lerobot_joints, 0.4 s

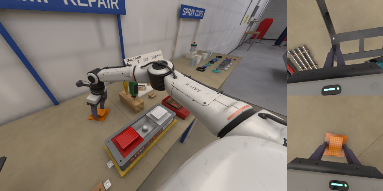R joints 93 10 -107 51 105 -65 -8, 644 -55 25, 17 18 -97, 73 -68 0, 72. L joints 114 80 -91 82 92 -113 0, 395 548 205, 0 0 -100, -5 -100 0, 11. Torso joints 390. Base. Camera 141 -49 473, 65 -45 -61, -57 -82 0
{"right_j1.pos": 93.3, "right_j2.pos": 9.6, "right_j3.pos": -107.3, "right_j4.pos": 50.7, "right_j5.pos": 105.2, "right_j6.pos": -65.0, "right_j7.pos": -8.4, "right_grip.pos": 56, "left_j1.pos": 114.3, "left_j2.pos": 79.6, "left_j3.pos": -91.3, "left_j4.pos": 82.3, "left_j5.pos": 91.5, "left_j6.pos": -113.2, "left_j7.pos": 0.4, "left_grip.pos": 9, "t1.pos": 390.5, "forward.pos": 0.0, "left.pos": 0.0, "turn_left.pos": 0.0}

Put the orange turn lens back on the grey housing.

{"right_j1.pos": 93.2, "right_j2.pos": 9.6, "right_j3.pos": -107.2, "right_j4.pos": 50.4, "right_j5.pos": 105.2, "right_j6.pos": -65.0, "right_j7.pos": -8.7, "right_grip.pos": 39, "left_j1.pos": 114.4, "left_j2.pos": 79.6, "left_j3.pos": -91.3, "left_j4.pos": 82.0, "left_j5.pos": 91.8, "left_j6.pos": -113.2, "left_j7.pos": 0.3, "left_grip.pos": 0, "t1.pos": 390.5, "forward.pos": 0.2, "left.pos": -0.1, "turn_left.pos": 0.0}
